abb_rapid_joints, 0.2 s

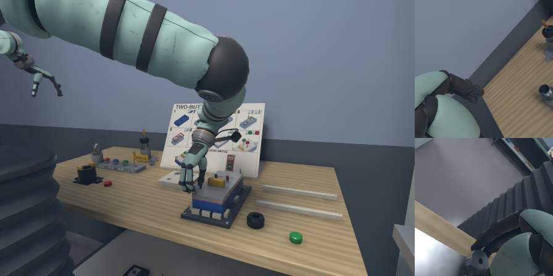R joints 40 59 -57 84 138 -122 -94, 340 -335 78, 0 1 -100, -97 26 0, 18, tips 12 23 104, 20 53 105, 5 54 105. L joints 30 92 -22 121 93 -77 66, 428 361 328, 0 0 -100, -100 0 0, 81, tips 13 10 103, 18 -89 104, 3 -90 105. Torso joints 401. Base. Camera -129 -592 321, 89 41 -21, 41 -91 -3
T_ROB_R: MoveAbsJ [40.0,58.9,-57.4,84.1,138.4,-122.3,-94.1], vmax, fine, tool0;
T_ROB_R: g_MoveTo 18.3;
T_ROB_R: Set_thumb [12.4,22.6,104.5];
T_ROB_R: Set_index [19.9,52.6,105.1];
T_ROB_R: Set_middle [5.5,54.4,105.4];
T_ROB_L: MoveAbsJ [30.2,91.6,-22.2,121.4,92.9,-77.1,66.3], vmax, fine, tool0;
T_ROB_L: g_MoveTo 80.6;
T_ROB_L: Set_thumb [12.7,10.3,103.3];
T_ROB_L: Set_index [17.8,-89.0,104.3];
T_ROB_L: Set_middle [3.5,-89.5,105.3];
Set_torso [400.8];
Set_base [0.0,0.0,0.0];

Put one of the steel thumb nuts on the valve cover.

T_ROB_R: MoveAbsJ [40.0,58.7,-57.3,83.9,138.3,-122.2,-94.2], vmax, fine, tool0;
T_ROB_R: g_MoveTo 21.4;
T_ROB_R: Set_thumb [12.6,20.5,104.4];
T_ROB_R: Set_index [20.3,54.4,105.1];
T_ROB_R: Set_middle [5.5,56.1,105.4];
Set_base [0.0,0.1,0.0];
